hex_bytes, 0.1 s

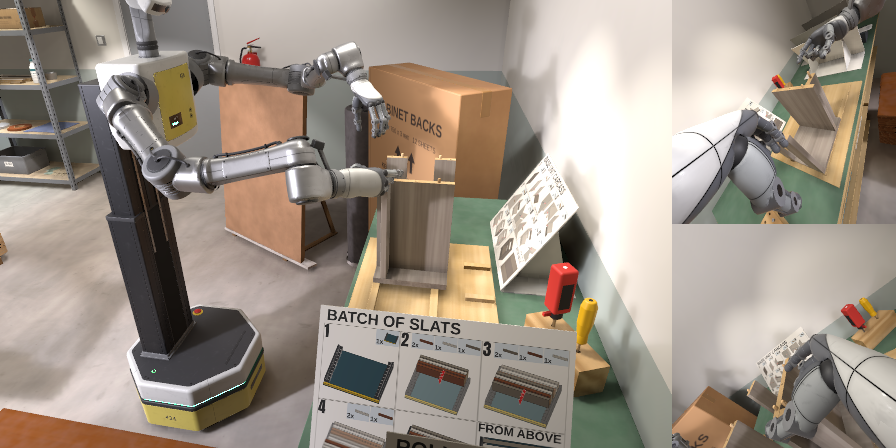R 96 415 1102, 36 18 92, 93 5 -37, 51, tips 11 5 134, 16 99 135, 7 47 80, -11 43 71. L 83 409 1438, 0 100 0, -62 0 79, 67, tips 12 -9 134, 25 -93 135, 7 -93 136, -12 -93 132. Base. Camera 1509, -1 45 89, 100 3 0

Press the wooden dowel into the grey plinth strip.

81B7FD80684D70379BA0F8078277FE8007D77FE800800800800800800800800800800800800597800800800800800800800800800800800800800800800
